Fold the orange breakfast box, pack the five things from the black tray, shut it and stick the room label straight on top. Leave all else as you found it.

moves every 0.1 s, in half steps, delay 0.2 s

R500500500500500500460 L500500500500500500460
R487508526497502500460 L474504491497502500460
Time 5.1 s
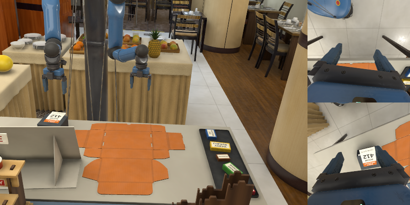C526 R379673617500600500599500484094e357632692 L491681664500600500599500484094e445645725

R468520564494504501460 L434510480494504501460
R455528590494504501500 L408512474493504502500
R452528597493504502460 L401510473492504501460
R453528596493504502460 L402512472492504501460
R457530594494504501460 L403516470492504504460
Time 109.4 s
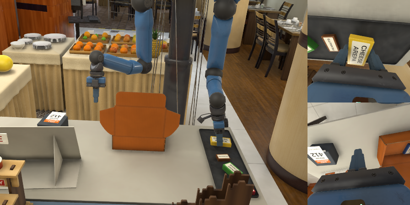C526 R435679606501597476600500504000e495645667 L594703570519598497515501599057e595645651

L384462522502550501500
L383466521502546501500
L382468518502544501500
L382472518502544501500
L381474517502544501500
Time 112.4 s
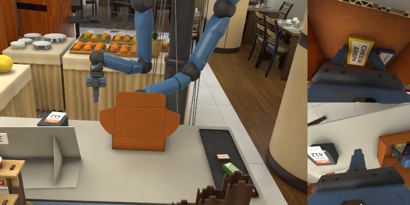C526 R435679606501597476600500504000e495645667 L495714572501598481600500503069e559635624

hold
hold
hold
R536490475497490500500 L500454500
R572482453494480498500 L500408500
R585480446494478498500 L502390501
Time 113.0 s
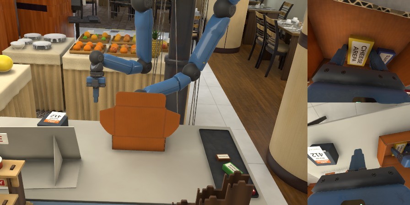C526 R436678605501597476600500504000e495645668 L495713572501598481600499503066e560636625

R587480444493478499500 L512396504
R587480444491476498500 L551422513498494499500
R585480446493476497500 L594452524497486497500
R585480446493476497500 L614466531497484497500
R581480447493478497500 L618466532497484500500
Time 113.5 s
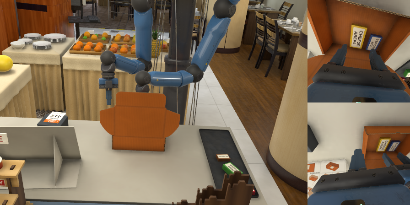C526 R456674591507596471597500524000e494645671 L499689573501598480600500504066e566639628

R552486468495486496500 L618466532496484499500
L618468532497484497500
L618466532497482497500
L617466533497482497500
L617466533497484497500
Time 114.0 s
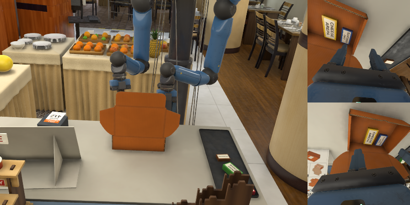C526 R472670581513594469592500538000e490645668 L534679582504597477598501521066e593645645

L618466532497484497500
L618466532495484496500
L610468530495484496500
R500500500 L567480519
hold
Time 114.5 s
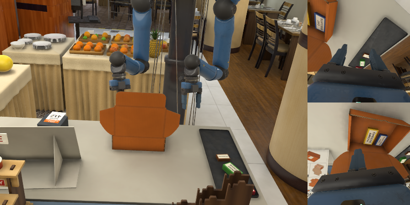C526 R472670581513594468592500538000e490645669 L563670589508596475594501534066e606644660

hold
L500500500
hold
hold
R502498501
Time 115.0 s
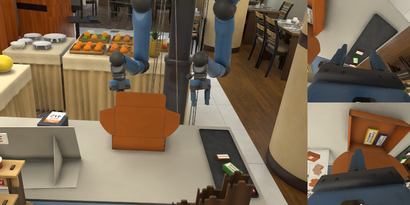C526 R472670581513594469592499538000e490645669 L571667592510596474593500538066e609642666

R502498501 L502500501
hold
hold
B500500499
B501498491
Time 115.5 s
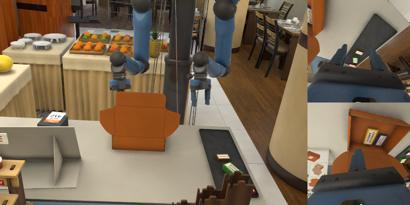C526 R472670581513594468592500538000e490645669 L572667592510596474593500538066e609642667

B501496476
B502492460
B503490447
B504488438
B503487435
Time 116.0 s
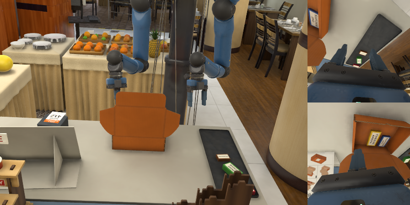C526 R462670587510594467596500530000e487645674 L562668589508596473596501529066e605642659

B503487436
B503489443
B503492453
B502494468
B501497485
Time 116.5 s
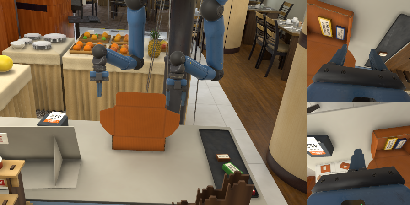C526 R438670606504594466600499509000e482645685 L537667587502596472600500508066e595642647

hold
hold
hold
hold
hold
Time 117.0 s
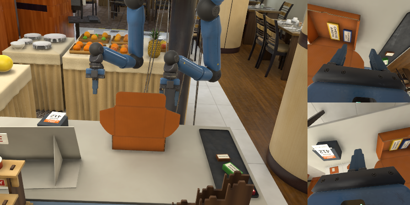C526 R433670612501594466600500503000e481645688 L530668587500596472600500502066e592642644

hold
R500508500e500508500 L500508500e500508500
R500522500e500522500 L500522500e500522500
R502538501e502536501 L500538500e502534501
R500546500e503540503 L500546500e503540503
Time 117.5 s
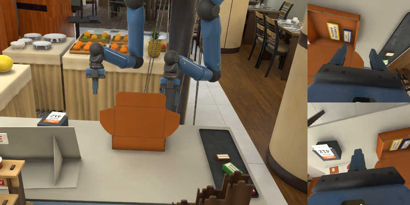C526 R433671612501594466600500503000e481646688 L530668587500596472600500502066e592643644

R500548500e503540503 L500548500e503540503
R500544500e502540501 L500542500e502540501
R500532500e498540499 L500532500e498542499
R500516500e497532495 L500518500e495534496
hold
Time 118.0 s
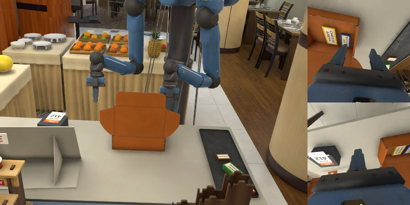C526 R433684613501594466600499503000e482658688 L530681587500596472600500502066e592655644

L500498500
hold
hold
L550504479502468501494
L601508455503436503500
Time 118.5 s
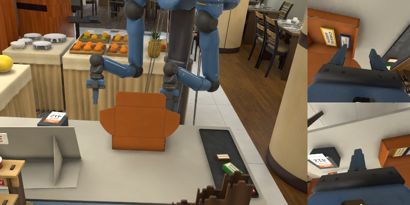C526 R433685612501594466600500503000e481660688 L530682587500596472600500502066e592657644

L615512447502426504500
L613516443502426504500
L610522437502424501500
L604526435503424500500
L603528434503426500500
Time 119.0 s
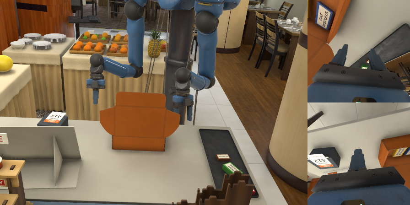C526 R433685613501594466600500503000e481660688 L556686574511597479582503558060e581657653

L603530434502426501500
L603530434502426501500
L604530435502426501500
L604528438502428501500
L597524444502434501500
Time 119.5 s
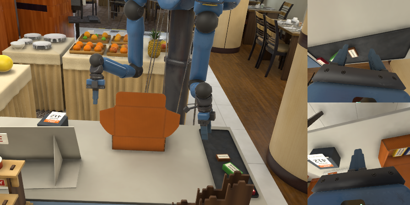C526 R433685612501594466600500503000e481660688 L581693558519598492531501595060e571660638

L561514467500458500500
L522504489
hold
hold
hold
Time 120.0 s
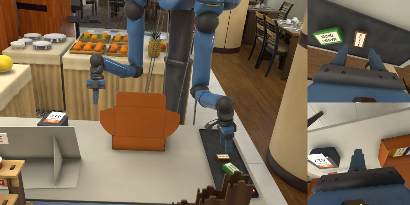C526 R433685612501594466600500503000e481660688 L600699546518598503485500599060e573660621

hold
L500500497
L497500497
hold
hold
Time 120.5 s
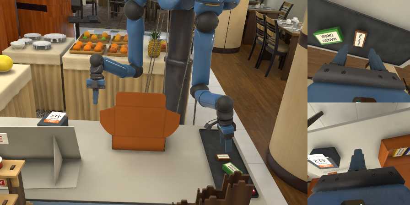C526 R433685612501594466600500503000e481660688 L600698546519598502486500599060e573660621

L500500500
hold
L498520499
L497552500502500501500
L496566502
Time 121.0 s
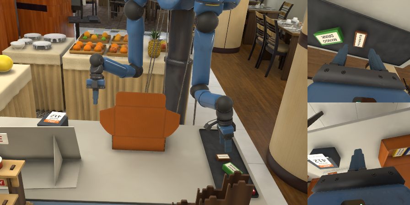C526 R433685612501594466600500503000e481660688 L599699546519598502486501599060e573660621

L496558502
L499540502
L500522500
L500510500
hold
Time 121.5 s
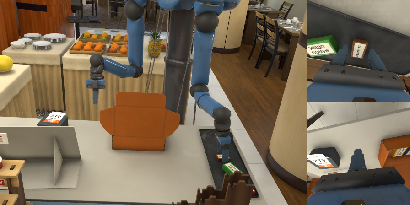C526 R433685612501594466600500503000e481660688 L599713547519598503486499599060e572660623

hold
L500498500500500500470
hold
hold
hold
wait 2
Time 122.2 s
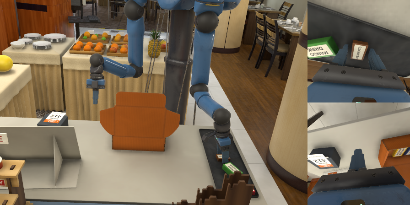C526 R433685612501594466600500503000e481660688 L599714547519598503486500599057e572660623

hold
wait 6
L500498503
hold
hold
hold
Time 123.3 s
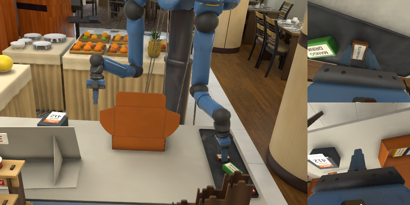C526 R433685612501594466600500503000e481660688 L599714547519598503486500599039e572660623

L500464500
L493430505500502500500
L464432532496514499500
L433450564493526497500
L415458576488532496500
L408460572488532498500
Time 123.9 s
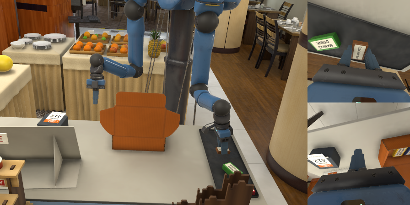C526 R433685612501594466600500503000e481660688 L593702551519598499493502600039e571660633

L400464566489534501500
L397466558489536501500
L393468552489536504500
L388472549491538508500
L382474544492540509500
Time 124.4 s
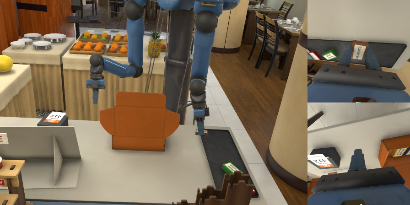C526 R433685613501594466600500503000e481660688 L570692568519597483522513597039e576657653

L378476540495540509500
L375478533497542507500
L373482526498544509500
L371488522501546506500
L370492518500546503500
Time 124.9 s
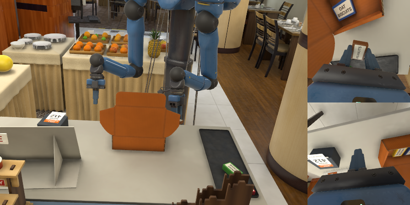C526 R433685613501594466600500503000e481660688 L535684581503596471558523578039e589658645

L371496513501548498500
L372502509502550494500
L373510505502554488500
L377516503504558483500
L385526502509562476500
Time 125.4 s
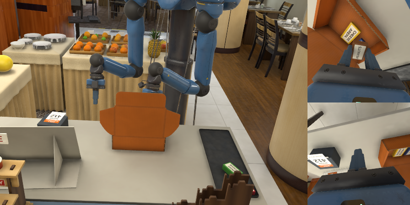C526 R433685612501594466600500503000e481660688 L504683585492596472584521550039e574660632

L401532502513560472500
L442520502508538481500
L480506502
hold
hold
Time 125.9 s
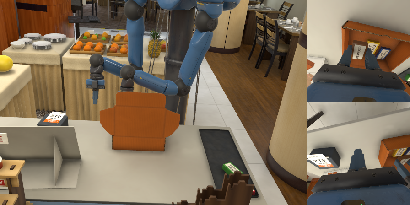C526 R433685612501594466600499503000e481660688 L476689585501598481600500503039e548657622

hold
hold
hold
L498500499
L498500499
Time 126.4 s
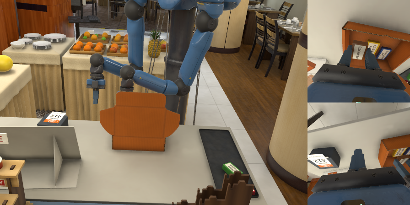C526 R433685612501594466600500503000e482660688 L477689586500598481600500503039e548657622

hold
hold
hold
L499538502
L500576503
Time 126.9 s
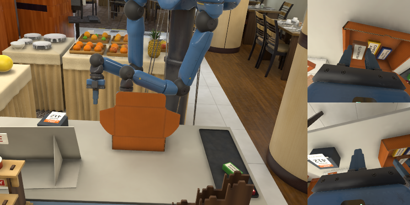C526 R433685612501594466600500503000e481660688 L476689585500598481600500503039e547657622

L502584501
L502574501
L502562501
L502550501
L500532500
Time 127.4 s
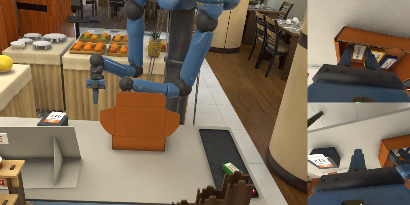C526 R433685612501594466600500503000e481660688 L476708586501598481600500503039e551658623

L500518500500500500514
L500506500501500498509
hold
L500500500
hold
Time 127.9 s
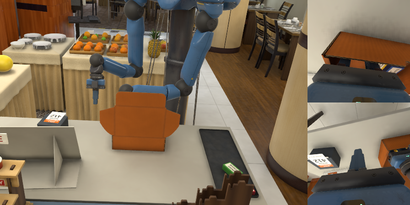C526 R433685612501594466600500503000e481660688 L476714586501598481600500503039e551658623

hold
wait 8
L502498501
hold
hold
hold
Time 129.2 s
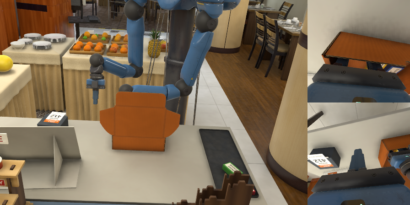C526 R433685612501594466600500503000e481660688 L476714586501598481600499503048e551658623

L500454500
L500408500
L500390500
L507396501497498503517
L543420504492492516500
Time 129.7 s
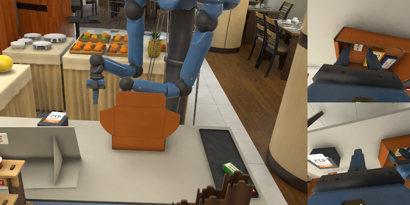C526 R433685612501594466600500503000e481660688 L477701586501598481600500503048e551658623

L583450506486486530500
L609468506487484526500
L616474504490484515500
L617482499493486505500
L617490495497486497500
